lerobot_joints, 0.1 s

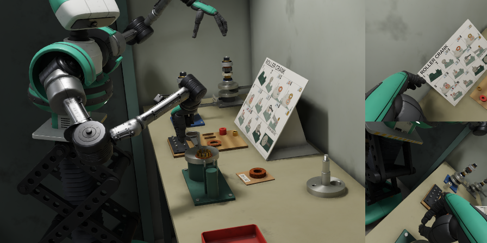R joints 47 51 -36 109 102 -95 -67, 393 -162 125, -2 3 -100, -42 90 4, 0, tips 15 39 124, 16 56 125, 7 44 63, -10 42 56, -22 42 51. L joints 105 71 -60 112 82 -94 38, 480 294 384, 0 -1 -100, -100 1 0, 96, tips 15 12 123, 21 -106 124, 4 -106 125, -13 -107 122, -28 -104 102. Torso joints 228. Base. Camera 581 -1564 660, -12 94 -32, 99 10 -8
{"right_j1.pos": 47.2, "right_j2.pos": 51.0, "right_j3.pos": -35.8, "right_j4.pos": 109.4, "right_j5.pos": 102.4, "right_j6.pos": -95.5, "right_j7.pos": -67.4, "right_grip.pos": 0, "right_thumb_x.pos": 15.1, "right_thumb_y.pos": 38.9, "right_thumb_z.pos": 124.0, "right_index_x.pos": 16.1, "right_index_y.pos": 56.1, "right_index_z.pos": 125.2, "right_middle_x.pos": 6.7, "right_middle_y.pos": 44.5, "right_middle_z.pos": 63.1, "right_ring_x.pos": -9.8, "right_ring_y.pos": 42.2, "right_ring_z.pos": 56.4, "right_little_x.pos": -22.0, "right_little_y.pos": 41.7, "right_little_z.pos": 51.2, "left_j1.pos": 105.0, "left_j2.pos": 71.1, "left_j3.pos": -59.7, "left_j4.pos": 111.7, "left_j5.pos": 82.2, "left_j6.pos": -94.1, "left_j7.pos": 37.6, "left_grip.pos": 100, "left_thumb_x.pos": 15.1, "left_thumb_y.pos": 12.0, "left_thumb_z.pos": 123.1, "left_index_x.pos": 21.1, "left_index_y.pos": -105.7, "left_index_z.pos": 124.2, "left_middle_x.pos": 4.0, "left_middle_y.pos": -106.2, "left_middle_z.pos": 125.3, "left_ring_x.pos": -12.5, "left_ring_y.pos": -106.9, "left_ring_z.pos": 121.6, "left_little_x.pos": -28.1, "left_little_y.pos": -104.4, "left_little_z.pos": 102.2, "t1.pos": 227.8, "forward.pos": 0.0, "left.pos": 0.0, "turn_left.pos": 0.0}

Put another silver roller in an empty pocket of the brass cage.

{"right_j1.pos": 49.5, "right_j2.pos": 52.5, "right_j3.pos": -33.2, "right_j4.pos": 101.3, "right_j5.pos": 103.4, "right_j6.pos": -97.3, "right_j7.pos": -69.8, "right_grip.pos": 0, "right_thumb_x.pos": 15.7, "right_thumb_y.pos": 46.7, "right_thumb_z.pos": 121.7, "right_index_x.pos": 17.0, "right_index_y.pos": 48.8, "right_index_z.pos": 123.1, "right_middle_x.pos": 6.7, "right_middle_y.pos": 44.4, "right_middle_z.pos": 62.9, "right_ring_x.pos": -9.9, "right_ring_y.pos": 42.0, "right_ring_z.pos": 56.5, "right_little_x.pos": -21.7, "right_little_y.pos": 41.9, "right_little_z.pos": 51.2, "left_j1.pos": 105.0, "left_j2.pos": 71.1, "left_j3.pos": -59.7, "left_j4.pos": 111.6, "left_j5.pos": 82.2, "left_j6.pos": -94.1, "left_j7.pos": 37.6, "left_grip.pos": 100, "left_thumb_x.pos": 15.1, "left_thumb_y.pos": 12.0, "left_thumb_z.pos": 123.1, "left_index_x.pos": 21.1, "left_index_y.pos": -105.7, "left_index_z.pos": 124.2, "left_middle_x.pos": 4.0, "left_middle_y.pos": -106.2, "left_middle_z.pos": 125.3, "left_ring_x.pos": -12.5, "left_ring_y.pos": -106.9, "left_ring_z.pos": 121.6, "left_little_x.pos": -28.1, "left_little_y.pos": -104.4, "left_little_z.pos": 102.2, "t1.pos": 227.8, "forward.pos": 0.0, "left.pos": 0.0, "turn_left.pos": 0.0}
